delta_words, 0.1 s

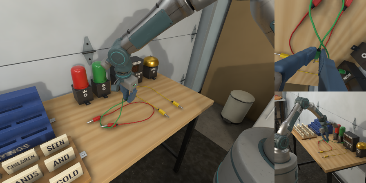R -32 397 552, 8 97 25, -71 -12 69, 13. Base. Camera 471, 2 55 84, 100 -4 0

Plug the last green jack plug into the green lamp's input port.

R left 12 up 11 near 1 tipnear 2 ccw 17 tipleft 2 close 13 B500500500
